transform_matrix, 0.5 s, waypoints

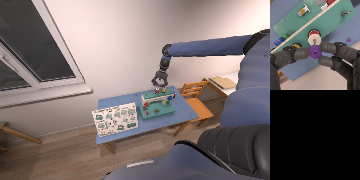R 692 -495 1120, 2 2 -100, 72 70 3, 17, tips 0 -22 158, 15 18 160, -15 17 160. Base. Head -20 45. Camera 133 -38 1745, 66 -24 -71, -34 -94 0
matrix: -0.697 0.716 0.022 0.692 0.717 0.697 0.019 -0.495 -0.002 0.029 -1.000 1.120; gripper: 0.017; thumb: 0.000 -0.022 0.158; index: 0.015 0.018 0.160; middle: -0.015 0.017 0.160
base: 0.000 0.000 0.000
head: -0.349 0.784

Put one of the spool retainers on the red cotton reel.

matrix: -0.698 0.716 0.025 0.687 0.717 0.697 0.017 -0.491 -0.005 0.030 -1.000 1.114; gripper: 0.002; thumb: 0.000 -0.018 0.157; index: 0.015 0.013 0.157; middle: -0.015 0.012 0.157
